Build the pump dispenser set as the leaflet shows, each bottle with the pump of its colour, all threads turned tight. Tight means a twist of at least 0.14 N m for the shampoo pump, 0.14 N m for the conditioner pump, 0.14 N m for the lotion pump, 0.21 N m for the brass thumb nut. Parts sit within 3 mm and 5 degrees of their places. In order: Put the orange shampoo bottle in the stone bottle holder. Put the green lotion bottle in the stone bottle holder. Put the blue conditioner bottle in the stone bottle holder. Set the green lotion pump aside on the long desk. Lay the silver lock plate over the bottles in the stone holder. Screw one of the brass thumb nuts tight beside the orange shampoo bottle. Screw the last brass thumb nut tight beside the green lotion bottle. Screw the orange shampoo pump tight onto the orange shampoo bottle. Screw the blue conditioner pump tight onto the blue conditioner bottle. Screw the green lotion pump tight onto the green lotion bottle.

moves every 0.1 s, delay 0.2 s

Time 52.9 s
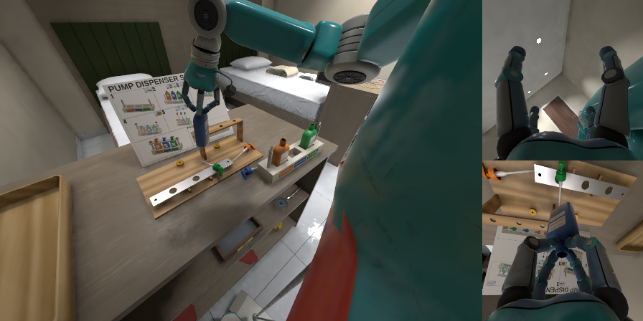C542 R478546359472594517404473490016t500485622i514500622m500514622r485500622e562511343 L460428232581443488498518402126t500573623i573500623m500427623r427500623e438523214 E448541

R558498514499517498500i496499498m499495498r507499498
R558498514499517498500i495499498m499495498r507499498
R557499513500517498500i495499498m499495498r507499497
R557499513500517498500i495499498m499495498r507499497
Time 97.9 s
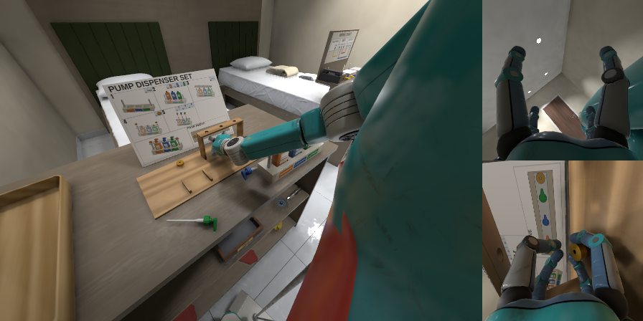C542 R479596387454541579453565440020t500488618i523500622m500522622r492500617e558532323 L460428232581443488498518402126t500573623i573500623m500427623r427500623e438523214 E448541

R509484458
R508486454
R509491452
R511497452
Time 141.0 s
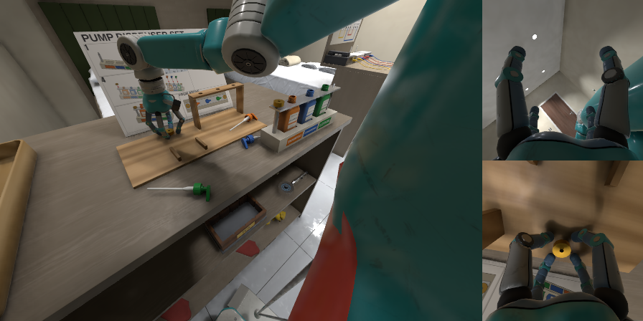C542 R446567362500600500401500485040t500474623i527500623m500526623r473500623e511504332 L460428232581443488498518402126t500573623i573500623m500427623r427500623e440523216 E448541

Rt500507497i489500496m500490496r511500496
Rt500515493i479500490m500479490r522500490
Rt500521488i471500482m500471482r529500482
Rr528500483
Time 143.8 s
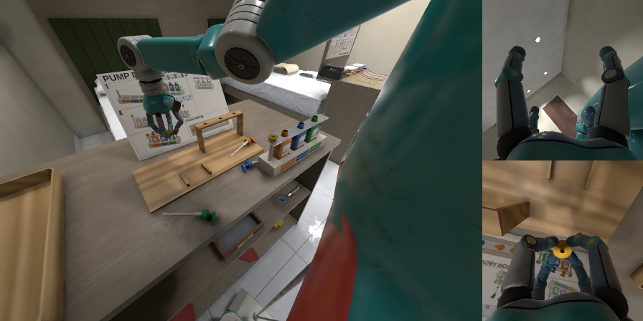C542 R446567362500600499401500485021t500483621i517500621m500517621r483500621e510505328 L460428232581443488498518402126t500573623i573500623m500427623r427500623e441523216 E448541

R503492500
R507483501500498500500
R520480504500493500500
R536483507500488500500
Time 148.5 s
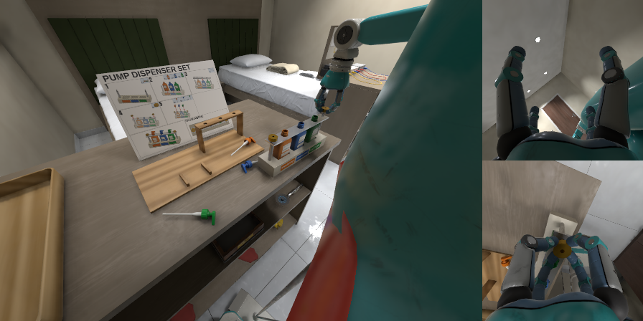C542 R581561391500600500522500402021t500483621i517500622m500517621r483500621e614492328 L460428232581443488498518402126t500573623i573500623m500427623r427500623e441522216 E448541

R500499500
R500500500
R500502500
R501502500
R501502500
R501502499
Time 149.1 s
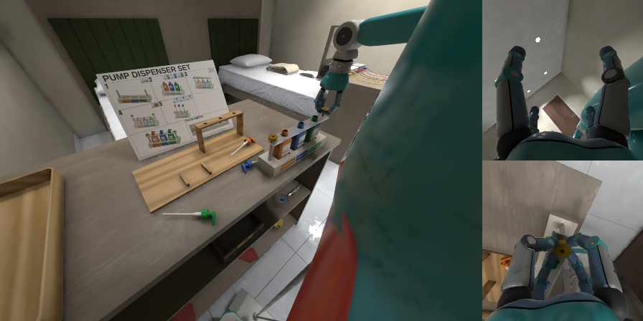C542 R581562391500600500522500402021t500483621i517500622m500517621r483500621e614492328 L460428232581443488498518402126t500573623i573500623m500427623r427500623e441522216 E448541

R500502499t500518490i474499483m501473482r527499483
R500503499i474499483m501473482r527499483
R500502500i474499483m501473482r527499483
R501501500i474499483m501473482r527499483
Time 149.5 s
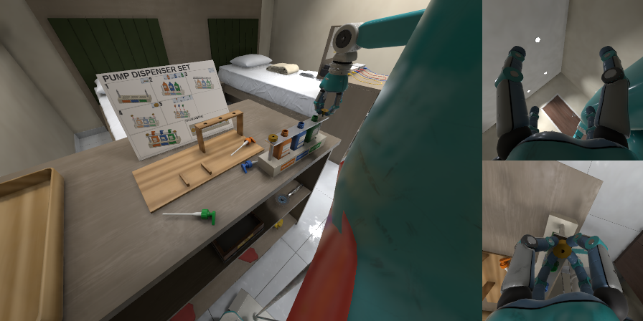C542 R581563391500600500522500402021t500482621i517500622m500517621r483500621e614493328 L460428232581443488498518402126t500573623i573500623m500427623r427500623e441522216 E448541

Ri474499483m501473482r527499483
R501500500i474499483m501473482r527499483
Ri474499483m501473482r527499483
Ri474499483m501473482r527499483
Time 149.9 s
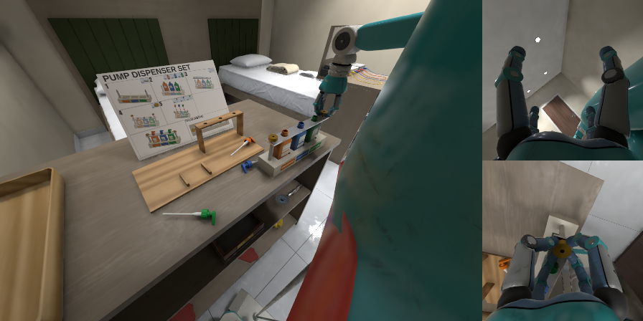C542 R581564391500600500522500402021t500483621i517500622m500517621r483500621e614494328 L460428232581443488498518402126t500573623i573500623m500427623r427500623e441522216 E448541

R501499500i474499483m501473482r527499483
Ri474499483m501473482r527499483
Ri474499483m501473482r527499483
Ri474499483m501473482r527499483
Ri474499483m501473482r527499483
Ri474499483m501473482r527499483
R501499500500504500500i474499483m501473482r527499483
R501499500500525500500i474498483m501473482r527499483
R501499499500547501500i474498483m501473482r527498483
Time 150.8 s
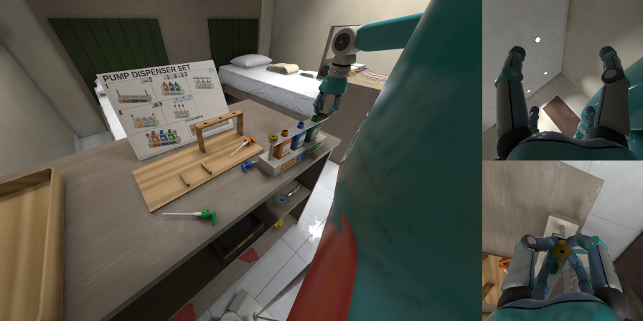C542 R581564391500600500522500402021t500483621i517500621m500517621r482500621e613494328 L460428232581443488498518402126t500573623i573500623m500427623r427500623e441522216 E448541

R501499499500557501500i474498483m501473482r527498483
R501499499499559500500i474498483r527498483
R501499500499559500500i474498483r527498482
R501499499500559500500i474498483r527498482
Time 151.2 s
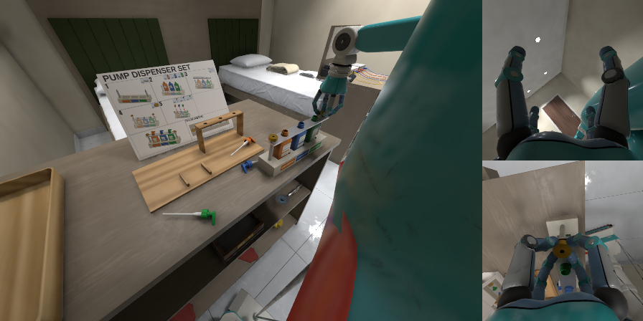C542 R581564391499600500466500406021t500483621i517500621m500517621r482500622e613496327 L460428232581443488498518402126t500573623i573500623m500427623r427500623e441522216 E448541

R501499499500560499500i474498483r527498483
R501499499499560500500i474498483r527498483
R501499499500560500500i474498484r527498483
R501499499500560499500i474498483r527498483e493516496
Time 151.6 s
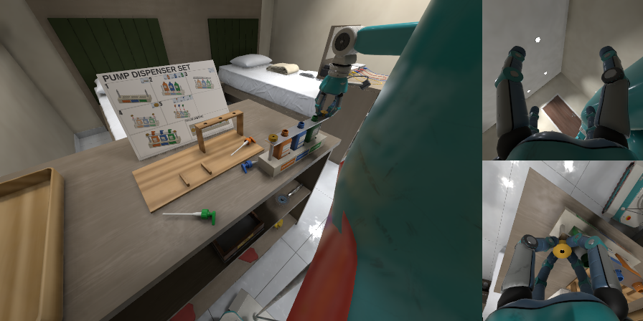C542 R581564391499600500406499467021t500483621i517500621m500517621r482500621e612501326 L460428232581443488498518402126t500573623i573500623m500427623r427500623e441522216 E448541

R501499499500560500500i474498483r527498483
R501499499500559500500i474498484r527498483
R501499499500559500500i474498484r527498483
R501499499499560500500i474498483r527498482
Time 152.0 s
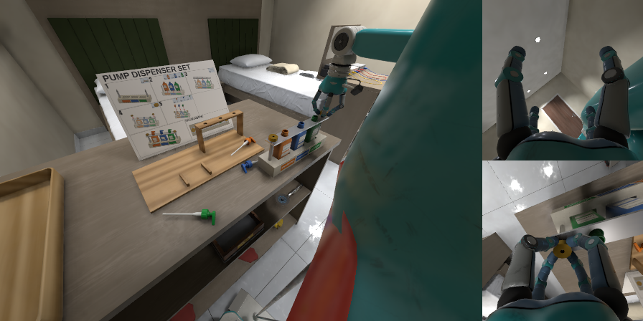C542 R581564391499600500415500552021t500483621i517500621m500517621r483500621e609507324 L460428232581443488498518402126t500573623i573500623m500427623r427500623e441522216 E448541

R501499498499559500500i474498483r527498483
R501499498500559499500i474498483r527498483
R501499498500559499500i474498483r527498483
R501499498500559500500i473498483r527498483
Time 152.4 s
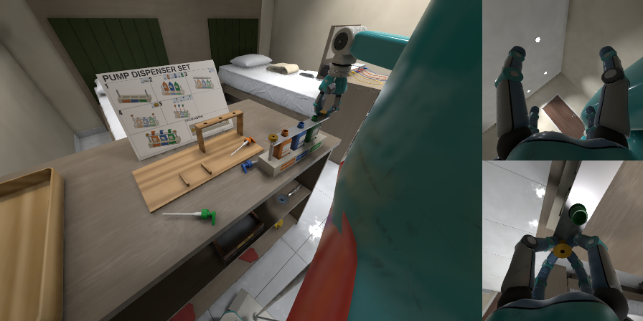C542 R581564391499600499485501599021t500483621i517500622m500517621r483500621e605513323 L460428232581443488498518402126t500573623i573500623m500427623r427500623e441522216 E448541

R501499498500559500500i473498483r527498483
R500499498499560499500i473498483r527498483
R500499498499560499500i473498483r527498483
R500499498500560500500i473498483r527498483
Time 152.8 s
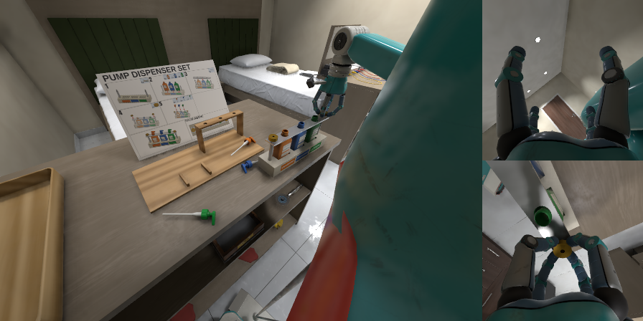C542 R581564391499600500566501575021t500483621i517500622m500517621r483500621e600519322 L460428232581443488498518402126t500573623i573500623m500427623r427500623e441522216 E448541

R500499497500559500500i473498483m501473482r526498483
R500499498499559500500i473498482m501473482r526498483
R500499498499559499500i473498482m501473482r526498483
R499500497499555499500t500514493i479499488m501479487r521499488
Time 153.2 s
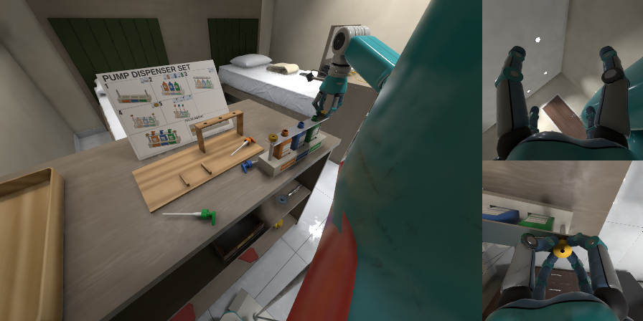C542 R581564391499600500600501496021t500483621i517500622m500517621r483500621e591526321 L460428232581443488498518402126t500573623i573500623m500427623r427500623e441522216 E448541

R499500497500534499500t500505498i492499497m500492497r508499497
R500499498500512500500t500499500i501500500m500501500r499500500
R500500498499500500500t500498500i501500500m500502500r498500500
R500500498499492500500t500498500i502500500m500503500r497500500
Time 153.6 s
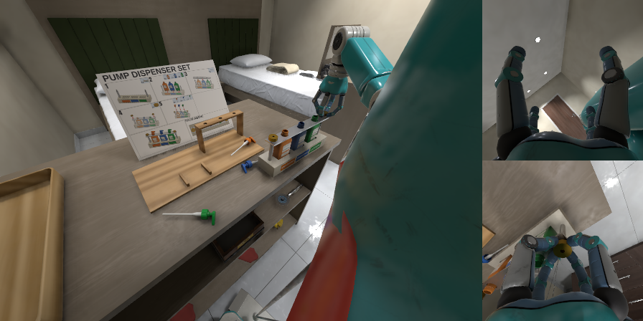C542 R582564391500600500572500430022t500482622i518500622m500517621r483500622e582529321 L460428232581443488498518402126t500573623i573500623m500427623r427500623e441522216 E448541

R500499499500472500500
R500498500501452501500t500500499
R500498500500442501500i499500499
R500499500500440501500
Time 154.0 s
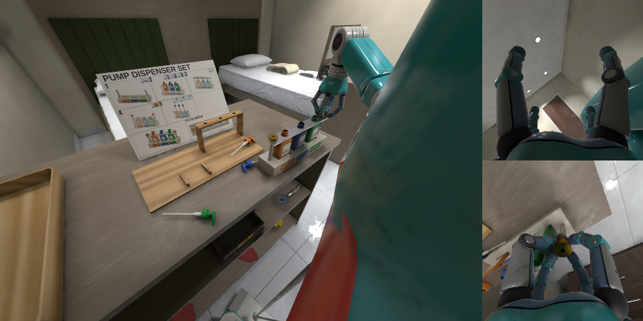C542 R581564391500600499582500443028t500479622i521500623m500520622r480500622e584529321 L460428232581443488498518402126t500573623i573500623m500427623r427500623e441522216 E448541

R500499500500440501500
R501498500501441501500
R501498500501441501500
R501499499500440501500i498500499
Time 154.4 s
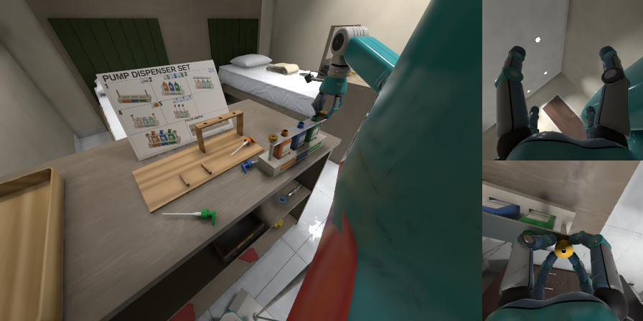C542 R581564391500600499596501526028t500479621i522500622m500521622r479500622e593524321 L460428232581443488498518402126t500573623i573500623m500427623r427500623e441522216 E448541

R501499500500440501500i499500499
R500498500500441501500i499500500
R500498500500441500500
R501498500500440500500
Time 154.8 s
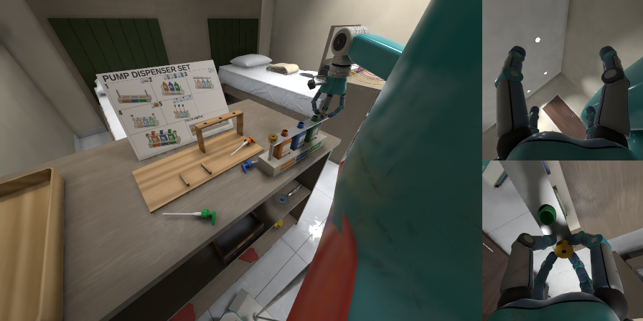C542 R581564391499600500540501591029t500479621i521500622m500521622r479500622e601518322 L460428232581443488498518402126t500573623i573500623m500427623r427500623e441522216 E448541

R500499500500440501500
R500499500500440501500
R501498500500440501500
R501498499500440500500i501500500
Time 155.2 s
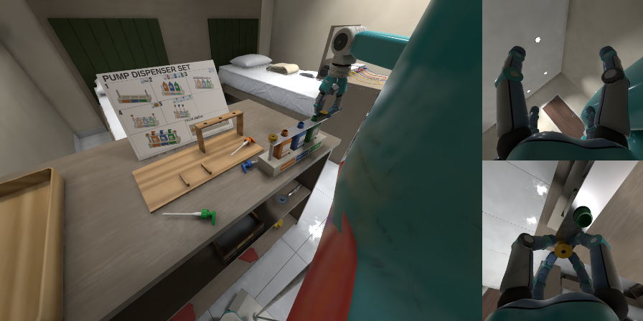C542 R581564391499600499446500584029t500479621i520500622m500521622r479500622e608510324 L460428232581443488498518402126t500573623i573500623m500427623r427500623e441522216 E448541

R500499500501440500500i502500500m500501500r499500500
R500499500500440501500
R500498500500441501500t500499501r499500500
R501498500500440500500t500498502i502500501m500502501r498500501
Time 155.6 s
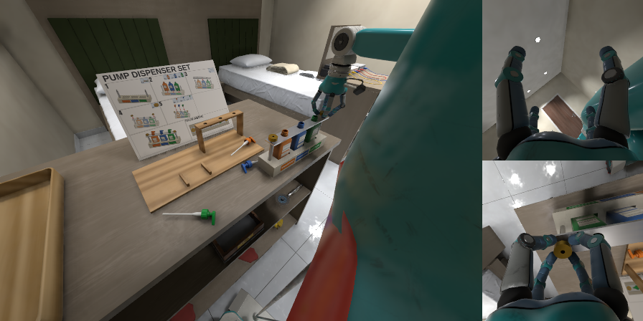C542 R581564391500600499402500521029t500479621i521500622m500521622r479500622e610505325 L460428232581443488498518402126t500573623i573500623m500427623r427500623e441522216 E448541

R501499499500441500500t500497501i502500501m500502501r498500501
R500499500500441500500i502500501m500502501r498500501
R500499500500440501500
R501498500500439501500t500504500i497500500m500497500r504500500
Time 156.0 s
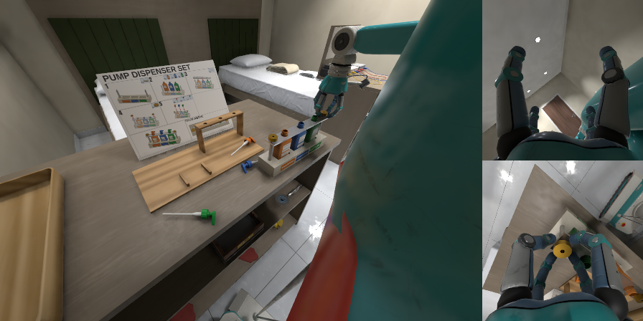C542 R581564391500600499421499439033t500477623i523500623m500523623r477500623e612499327 L460428232581443488498518402126t500573623i573500623m500427623r427500623e441522216 E448541

R501498500501439500500t500509500i492500500m500492500r508500500
R500499499500444500500t500505498i491500497m500491497r509500497
R500499500500465500500t500511494i481500490m500481490r519500490
Rt500516490i476500485m500475485r526500484
